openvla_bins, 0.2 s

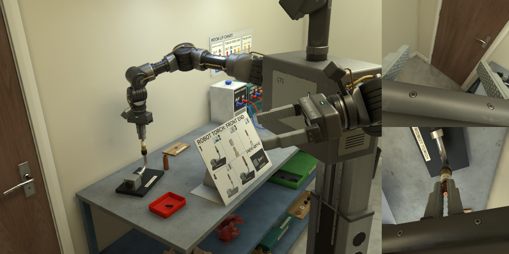R -226 45 1606, 6 93 37, -90 -11 42, 8. L 140 5 645, -95 25 21, 10 -39 92, 110. Camera 1688, -6 -93 -37

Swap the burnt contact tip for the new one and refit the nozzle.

128 128 128 133 212 161 1 128 128 128 128 128 128 255
